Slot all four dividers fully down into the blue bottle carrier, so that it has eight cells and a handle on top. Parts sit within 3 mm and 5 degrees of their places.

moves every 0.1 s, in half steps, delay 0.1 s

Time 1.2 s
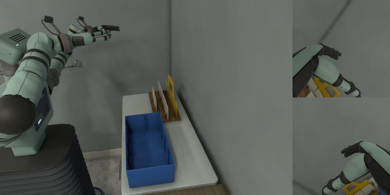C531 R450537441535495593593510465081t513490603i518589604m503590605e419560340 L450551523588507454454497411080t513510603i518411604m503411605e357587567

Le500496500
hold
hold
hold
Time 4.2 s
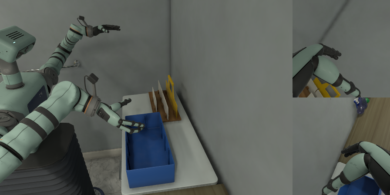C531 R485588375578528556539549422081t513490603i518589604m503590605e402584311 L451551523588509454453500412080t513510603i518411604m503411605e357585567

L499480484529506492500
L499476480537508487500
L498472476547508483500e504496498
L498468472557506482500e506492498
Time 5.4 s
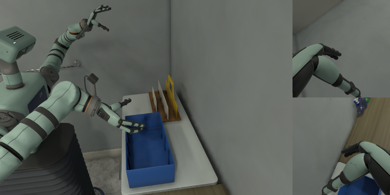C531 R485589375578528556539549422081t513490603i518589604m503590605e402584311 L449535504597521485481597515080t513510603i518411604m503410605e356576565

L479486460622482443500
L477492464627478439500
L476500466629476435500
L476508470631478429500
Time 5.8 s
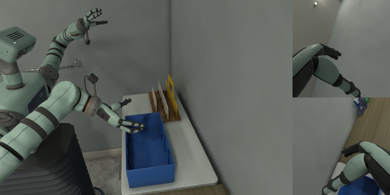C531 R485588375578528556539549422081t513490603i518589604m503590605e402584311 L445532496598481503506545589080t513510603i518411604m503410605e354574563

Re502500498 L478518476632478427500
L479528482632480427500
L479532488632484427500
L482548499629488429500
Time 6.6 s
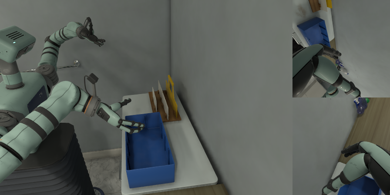C531 R485588375578528556539549422081t513490603i518589604m503590605e402584311 L437550491550461423447416508080t513510603i518411604m503410605e343572562

L492570554617508460500e482512501
L492568562610510470500e484512501
L491564568604510477500e488516503
L489560571597512485500e488516503
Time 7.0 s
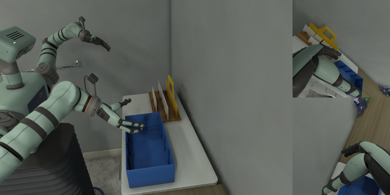C531 R485588375578528556539549422081t513490603i518589604m503590605e402584311 L435568503541523412426453452080t513510603i518411604m503410605e339574562

R498498500 L487554573591512493500e490514501
L485548573582512498500e492514501
L483540571574512503500e494516504
L481534567566510507500e496514504
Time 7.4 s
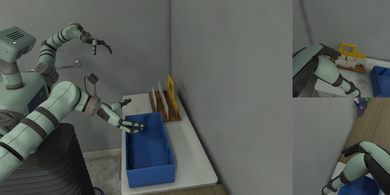C531 R485588375578528556539549422081t513490603i518589604m503590605e402584311 L432582520536572440419493442080t513510603i518411604m503410605e335578562

L482530559556510508500e496516504
L482524551547510509500e498512502
L483518543541508509500e500510502
L485514537533506508500e500508502
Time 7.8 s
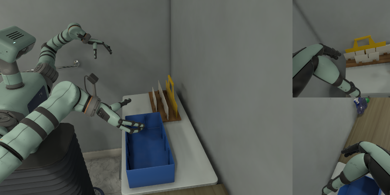C531 R485588375578528556539549422081t513490603i518589604m503590605e402584311 L428589534527592471414510449080t513510603i518411604m503410605e334582563

L488510529525504508500e498506502
L489506519518504507500e502502500
L493502510510502505500e504500500
L496498504e502500500
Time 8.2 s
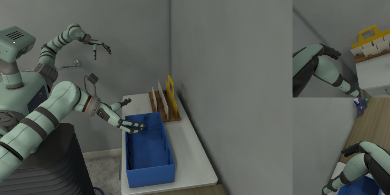C531 R485588375578528556539549422081t513490603i518589604m503590605e402584311 L426592541522597486412513454080t513510603i518411604m503410605e333584563

L498498500502500500500
hold
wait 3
L496496500
L494494500
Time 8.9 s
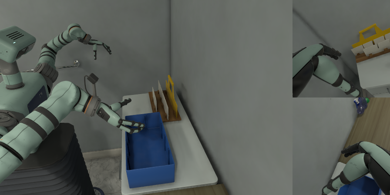C531 R485588375578528556539549422081t513490603i518589604m503590605e402584311 L426592541521597488412513455080t513510603i518411604m503410605e333584563

hold
hold
hold
B502502495
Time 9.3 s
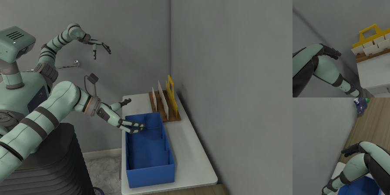C531 R485588375578528556539549422081t513490603i518589604m503590605e402584311 L425592541521597488412513455080t513510603i518411604m503410605e333584563

B507508483
B514516467
B520522453
B525527442
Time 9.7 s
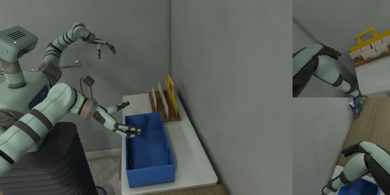C531 R483588369582527551534549419081t513490603i518589604m503590605e398584312 L436591539521597487409514461080t513510603i518411604m503410605e343584567

L506502506 B527530435
B528530433
B527528437
B523525445
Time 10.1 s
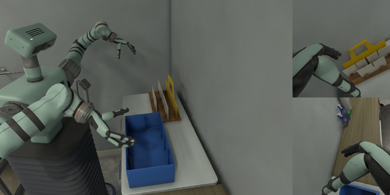C531 R481588359590528534517548414081t513490603i518589604m503590605e385584317 L468592534517597482403513480080t513510603i518411604m503410605e380584578

B518520457
B512513472
B505506488
hold
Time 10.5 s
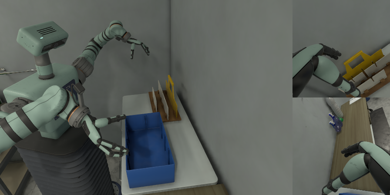C531 R478589352593528523507548413081t513490603i518589604m503590605e376584322 L485592527515597481401513491080t513510603i518411604m503410605e406584582

hold
hold
hold
hold
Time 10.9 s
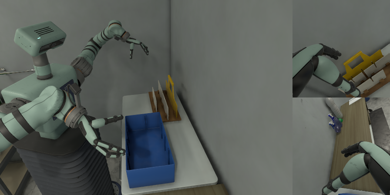C531 R476588351593528523507549413081t513490603i518589604m503590605e376584322 L483591527515597481401514491080t513510603i518411604m503410605e407584582

hold
hold
hold
hold
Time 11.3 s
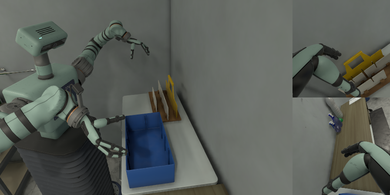C531 R477588351593528523507549413081t513490603i518589604m503590605e377584322 L484592527515597481401513491080t513510603i518411604m503410605e407584582

E502500
E517502
E540506
E557508
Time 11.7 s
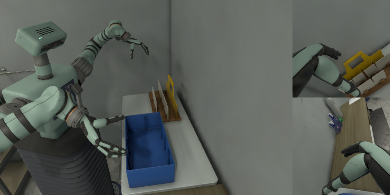C531 R477588351593528523507549413081t513490603i518589604m503590605e377584322 L484592527515597481401513491080t513510603i518411604m503410605e407584582

E555508
hold
hold
hold
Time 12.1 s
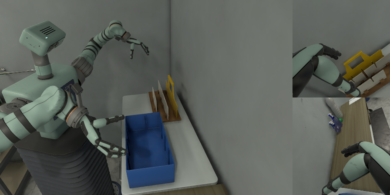C531 R477588351593528523507549413081t513490603i518589604m503590605e376584322 L484592527515597481401513491080t513510603i518411604m503410605e407584582

hold
hold
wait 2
L504516498t500496501i500504501m500504500
L512536495t500490501i500510501m500510500
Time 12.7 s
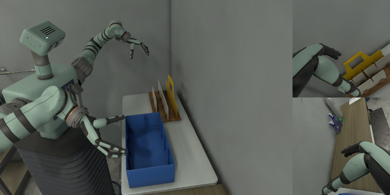C531 R477588351593528523507549413081t513490603i518589604m503590605e377584322 L484592527515597481401514491080t513510603i518411604m503410605e407584582

L520554493500500504500t500489501i500512501m500512500
L524568493498500508500t500487500i500512500m500512500
L528576495499500512500t500489500i500511500m500512500
L530580496499500514500t500489500i500511500m500512500
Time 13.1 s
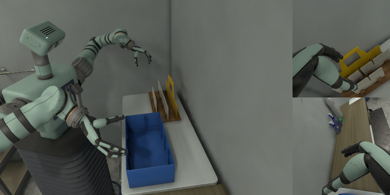C531 R477588351593528523507549413081t513490603i518589604m503590605e377584322 L489606525510597480401509491060t513497605i518425605m503424605e407583582

L532582498499500512500t500487500i500511500m500512500
L532582498498500508500t500496500i500504500m500505500e534496494
L530582498t500490499i500506499m500503499
L528578501500500500500t499500500i500503500m500502500
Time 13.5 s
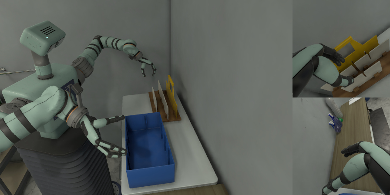C531 R477588351593528523507549413081t513490603i518589604m503590605e376584322 L496625525502598479400500491038t513486605i518435606m504435605e414581580

L524570501t500497500i500504500m500505500
L520558501t500498500
L514542501t501487497i500508498m500503499
L508528500t500499500i500501500m500501500
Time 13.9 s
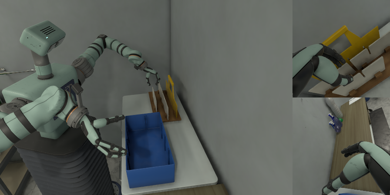C531 R477588351593528523507549413081t513490603i518589604m503590605e376584322 L502640525502598479400500491030t513483604i518440605m504440605e421579578

L502512500t500493499i500506499m500503500
Lt500504501i500497501m500500501
Lt500503501
Lm500499500
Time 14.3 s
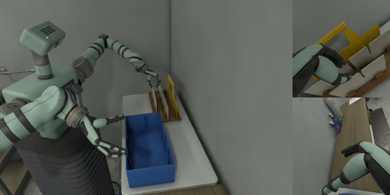C531 R477588351593528523507549413081t513490603i518589604m503590605e376584322 L503643525502598479400500491023t513478604i518443605m504441605e423579578

hold
hold
L500498500
L500496500
hold
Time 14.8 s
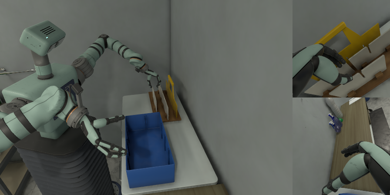C531 R477588351593528523507549413081t513490603i518589604m503590605e376584322 L503643525502598479400500491028t513481605i518441605m504440605e423579578

hold
hold
L498522500t500494500i500505500m500505500
L498546500
L498552500t500494500i500505500m500505500
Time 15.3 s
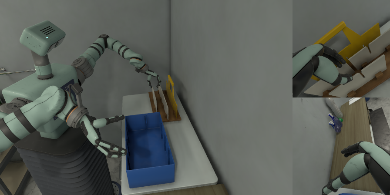C531 R477588351593528523507549413081t513490603i518589604m503590605e376584322 L503645525502598479400500491026t513480605i518441605m504441605e424579577

L496550500t500495500i500506500m500505500
L496544500t500495500i500505500m500505500
L496534500500502500500t500495500i500506500m500505500
L496518500t500495500i500506500m500505500
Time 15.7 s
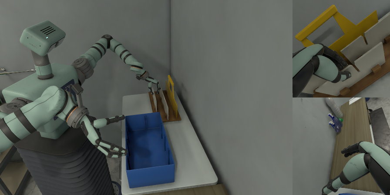C531 R477588351593528523507549413081t513490603i518589604m503590605e376584322 L503656525502598479400500491012t513473605i518448606m504448605e429579576

Lt500495500i500506500m500505500
Lt500495500i500506500m500505500
Lt500494500i500505500m500505500
Lt500497499m500501500
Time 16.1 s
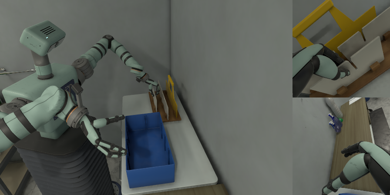C531 R477588351593528523507549413081t513490603i518589604m503590605e376584322 L503659525502598479400500492002t513468605i518454606m504454605e430580575

L498496500t501491496i499507497m500502498
L500486500t501485493i499509495m500503497
L500474500t502482493i499509496
L498462500t502482493i499510495m500504498
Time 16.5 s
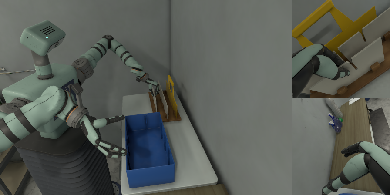C531 R477588351593528523507549413081t513490603i518589604m503590605e376584322 L503658525502598479400500492000t513468605i517456606m504455605e429580576

L496456500
L496470500t501484494i499512495
hold
hold
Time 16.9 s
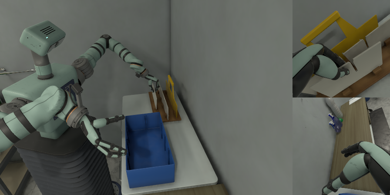C531 R477588351593528523507549413081t513490603i518589604m503590605e376584322 L503651525502598479400500492000t513467604i516455606m503455605e426579577

hold
L498470494
L495442486
L490428464
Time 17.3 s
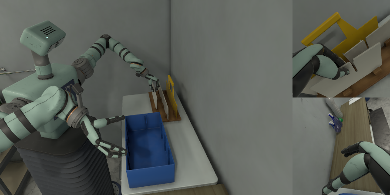C531 R477589351593528523507549413081t513490603i518589604m503590605e376584322 L503649525502598479400500492000t513466604i516455606m503455605e425579577

L487424441500498500500
L486432421500492500500
L485442411498486500500
L483452409496478500500e566468455
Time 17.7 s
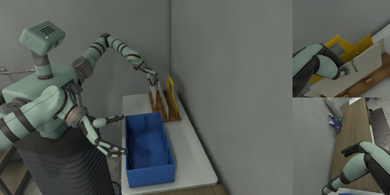C531 R477588351593528523507548413081t513490603i518589604m503590605e376584322 L501634513503598479401500489000t513466604i516455606m503455605e428577575

L481458407496468498500e575458440
L481464409496464496500e578454424
L481470409496464496500
L481476411496466498500
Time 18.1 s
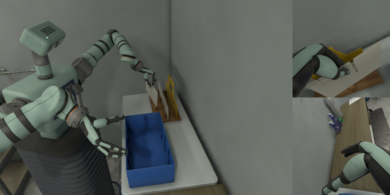C531 R477588351593528523507549413081t513490603i518589604m503590605e376584322 L498625492509597478406501467000t513466604i516455606m503455605e444569563

L481480411496466498500
L483484413496464496500
L484486415498464496500
L484490417498466496500t500485494i501513495m501504499
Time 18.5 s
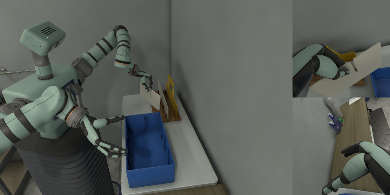C531 R477588351593528523507549413081t513490603i518589604m503590605e376584322 L495621473517596478418501443000t513466604i516455606m503455605e458560540

L484492417496466496500
L484496419496464496500
L484500423498464494500i499511495m500506497
L486502425498466494500
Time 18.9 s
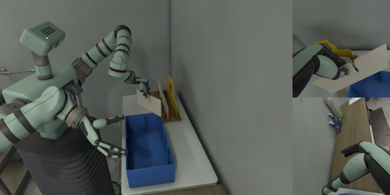C531 R477589351593528523507549413081t513490603i518589604m503590605e376584322 L492620454525595482437502422000t512467604i519456606m504454606e464556513

L486504427498466494500
L486506429498466494500
L486508433498466494500
L487510437498466494500
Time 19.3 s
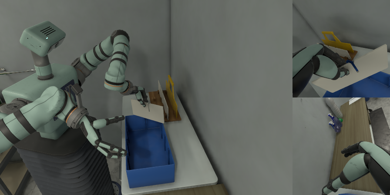C531 R477589351593528523507549413081t513490603i518589604m503590605e376584322 L489621437533594490460504408000t512467604i519456605m504454606e463558489

L489514440498464494500
L491516448500464496500
L494516456500466496500
L494512468498472494500
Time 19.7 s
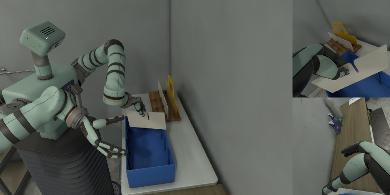C531 R477589351593528523507549413081t513490603i518589604m503590605e376584322 L488625424537593500488505401000t512467604i519456605m504454606e457564469

L495508480498478494500
L496506492500484496500t502484494
L498502500500490498500e497520484
L498498502
